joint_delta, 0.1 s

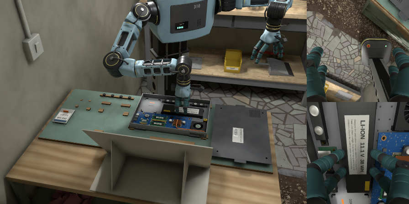R joints 45 45 -60 115 60 -98 94, 418 -162 52, 0 0 -100, 83 -56 0, 42, tips 18 -29 131, 19 29 131, -19 29 131, -19 -29 131. L joints 96 71 -86 121 -84 97 -39, 415 269 218, 0 0 -100, 0 -100 0, 112, tips 19 66 131, 19 -66 131, -19 -66 131, -19 66 131. Torso joints 738. Base. Camera 1407 -665 925, -75 27 -60, 36 93 -3

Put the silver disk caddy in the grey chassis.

R501509506510508495500484t500512500i500488500m500488500r500512500 B500500500
